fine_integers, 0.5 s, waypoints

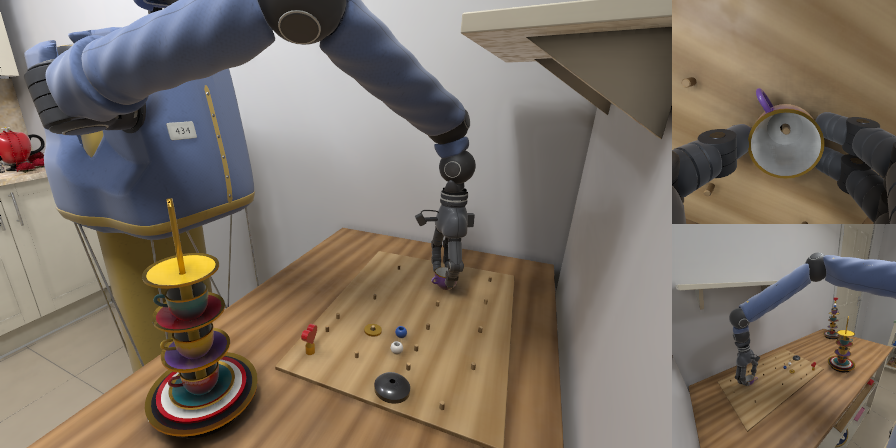R 760 196 49, 0 0 -100, -49 87 0, 47, tips 0 -35 176, 15 34 178, -15 35 178. Base. Camera 954 -622 475, -50 79 -35, 85 53 -1
76041,19593,4940,-7918,30356,4,4684,0,-3508,17586,1517,3373,17751,-1517,3479,17772,0,0,0

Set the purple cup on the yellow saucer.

75192,18469,10493,-7918,30354,5,3201,0,-2649,17402,1517,2815,17651,-1517,2715,17600,4,-2,2
